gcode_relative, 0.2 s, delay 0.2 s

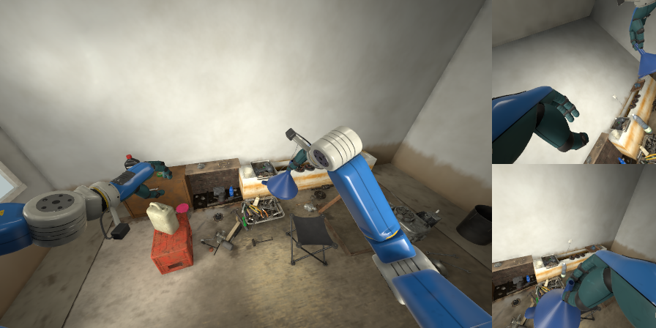R 598 -156 1098, 34 43 -84, 79 -62 0, 9, tips 15 32 124, 21 58 125, 5 55 125. L 511 232 1098, 58 -21 -79, -74 27 -62, 33, tips 15 -23 124, 21 -71 125, 4 -71 125. Base. Head 0 35. Camera 139 -6 1432, 81 0 -58, 0 -100 0

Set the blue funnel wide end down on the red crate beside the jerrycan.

T1 G91 G1 X0.0 Y-0.3 Z0.0 A0.0 B0.0 C0.0 S0.0
T2 G91 G1 X-0.1 Y-0.5 Z0.1
M100 (base) 32.9 39.5 1.8
